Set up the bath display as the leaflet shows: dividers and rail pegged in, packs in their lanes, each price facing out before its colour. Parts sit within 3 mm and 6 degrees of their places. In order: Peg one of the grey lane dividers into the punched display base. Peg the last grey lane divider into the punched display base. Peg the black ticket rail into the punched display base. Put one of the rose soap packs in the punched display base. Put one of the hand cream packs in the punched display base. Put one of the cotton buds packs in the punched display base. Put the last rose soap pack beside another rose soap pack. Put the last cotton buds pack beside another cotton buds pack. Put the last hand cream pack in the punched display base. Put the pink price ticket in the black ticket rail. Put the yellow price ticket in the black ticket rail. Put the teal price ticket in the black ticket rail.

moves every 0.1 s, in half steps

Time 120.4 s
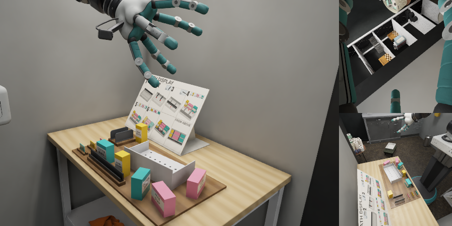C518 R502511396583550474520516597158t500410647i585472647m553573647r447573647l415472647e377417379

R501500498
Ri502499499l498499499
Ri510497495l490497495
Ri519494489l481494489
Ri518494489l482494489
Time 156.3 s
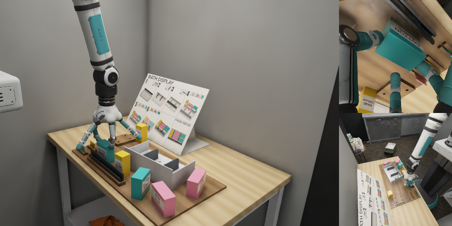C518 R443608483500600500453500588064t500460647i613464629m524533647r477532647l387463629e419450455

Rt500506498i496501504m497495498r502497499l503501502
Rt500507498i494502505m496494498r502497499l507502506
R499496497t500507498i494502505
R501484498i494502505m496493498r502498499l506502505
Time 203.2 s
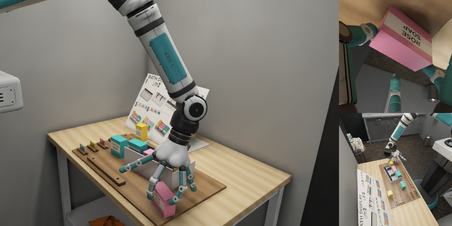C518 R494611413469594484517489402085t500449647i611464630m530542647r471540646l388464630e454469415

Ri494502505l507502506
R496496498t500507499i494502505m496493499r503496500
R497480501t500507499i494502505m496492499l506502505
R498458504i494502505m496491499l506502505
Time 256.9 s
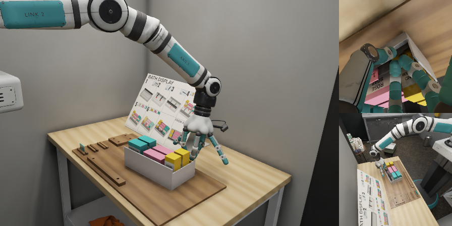C518 R522609465484597482436476427007t500489647i613463629m507510646r493510647l391465632e454493440

R498470499
R496464498l496499496
R496474498
R498488499
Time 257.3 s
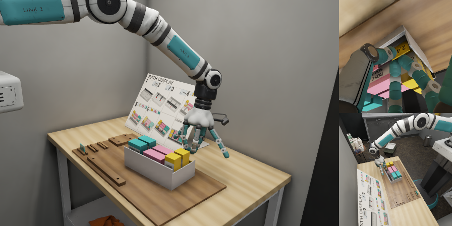C518 R522603465484597482436476427007t500489647i613463629m507510646r493510647l390465632e453488440

hold
Rl496498496
R498496499t500498500m500501500r500501500
R496470498t500497500m501502500r499502500
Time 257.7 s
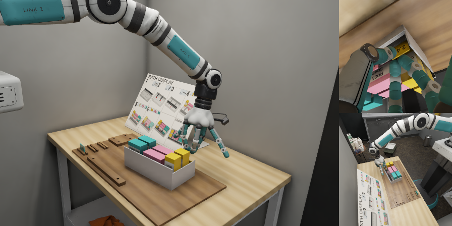C518 R522603465483597482436476427008t500488647i613463629m507510646r493510647l388464630e453489440

R494438499500498500500l498500498
R473442505505480498500l499500499
R443470513513456495500
R423488517519442493500
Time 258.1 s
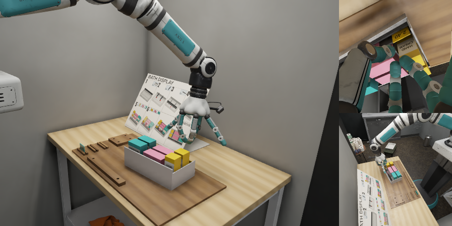C518 R516594467488598484448480417012t500486646i613463629m508511646r492511647l388464630e448474440

R418494519520440490500
R418496519519438487500
R420498520518438486500
R420498520514438485500
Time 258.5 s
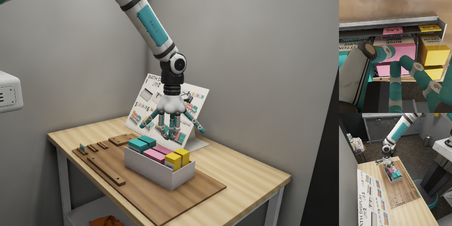C518 R499593471502600496490496401012t500486646i613463629m508511646r492511647l388464630e438456440

R418500519512436484500
R417500520508436484500
R417502520503436484500
R417502520499436484500
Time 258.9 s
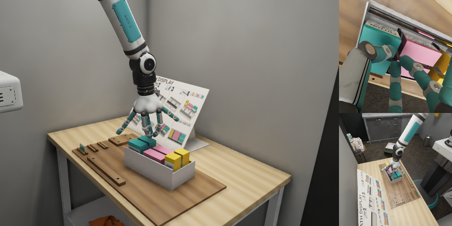C518 R482594477514599506538500407012t500486646i613463629m508511646r492511647l388464630e428446441

R415504520496436485500
R418504519493438488500
R424504519489442490500
R424506519486442491500
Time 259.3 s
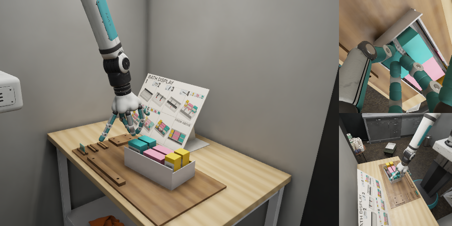C518 R465595481521597508575490434012t500486646i613463629m508511646r492511647l388464630e419442445

R422506520484440492500
R417508520480438495500
R417510520477438498500
R420512520475438501500
